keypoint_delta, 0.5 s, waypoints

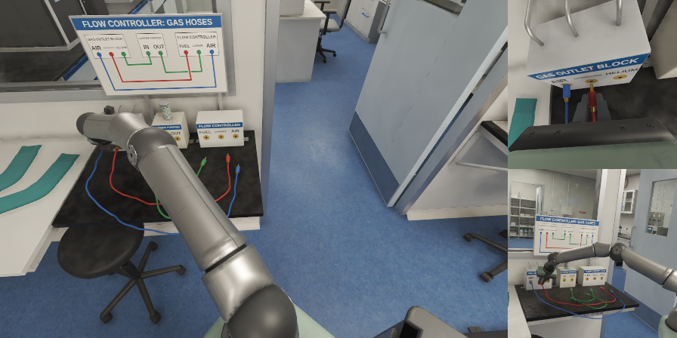R -530 611 726, -20 82 54, 98 19 7, 13. Base. Camera 675, 0 71 70, 100 0 0

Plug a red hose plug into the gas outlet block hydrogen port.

R497501524514503502488498500 B500500500
